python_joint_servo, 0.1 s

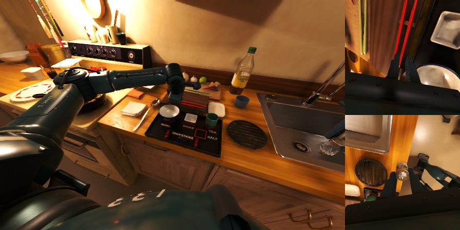R joints 139 60 -125 110 -66 91 108, 404 -299 187, 1 0 -100, -91 -42 -1, 28. L joints 87 38 -88 96 61 -75 -28, 588 163 72, 50 1 -86, -86 -1 -50, 14. Torso joints 401. Base. Head 20 42. Camera 108 29 421, 70 25 -67, 34 -94 0
right.servo_j([2.426, 1.052, -2.184, 1.920, -1.157, 1.582, 1.883])
right.gripper.move(0.028)
left.servo_j([1.522, 0.665, -1.534, 1.673, 1.072, -1.315, -0.493])
left.gripper.move(0.014)
torso.move(0.401)
base.move(0.000, 0.000, 0.000)
head.move(0.350, 0.735)

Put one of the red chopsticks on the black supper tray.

right.gripper.move(0.019)
left.servo_j([1.515, 0.652, -1.537, 1.659, 1.066, -1.306, -0.495])
